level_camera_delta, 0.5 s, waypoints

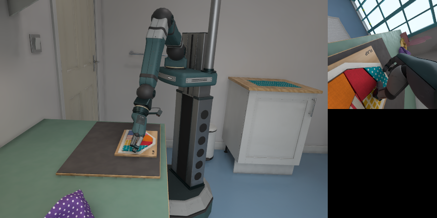R -103 411 783, -33 95 -3, 12 1 -99, 21, tips 16 22 107, 17 71 109, 6 45 62. Base. Camera 434, 1 29 96, 100 -5 0

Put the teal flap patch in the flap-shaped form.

R500501500500500500505t499496500i500504500m500500500 B500500500
